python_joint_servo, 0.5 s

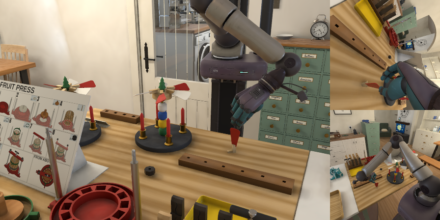R joints 8 64 57 102 88 -93 -72, 479 112 121, -25 -40 -88, 86 -52 -1, 16, tips 15 31 124, 24 62 125, 6 63 125, -10 40 66, -21 39 60. Torso joints 741. Base. Camera 1442 183 537, -88 -31 -36, -32 95 -3
arm.servo_j([0.137, 1.112, 1.000, 1.788, 1.538, -1.627, -1.254])
arm.gripper.move(0.016)
arm.move_thumb(0.015, 0.031, 0.124)
arm.move_index(0.024, 0.062, 0.125)
arm.move_middle(0.006, 0.063, 0.125)
arm.move_ring(-0.010, 0.040, 0.066)
arm.move_little(-0.021, 0.039, 0.060)
torso.move(0.741)
base.move(0.000, 0.000, 0.000)

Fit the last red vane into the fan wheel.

arm.servo_j([0.116, 1.132, 0.983, 1.764, 1.538, -1.642, -1.270])
arm.move_middle(0.006, 0.062, 0.125)
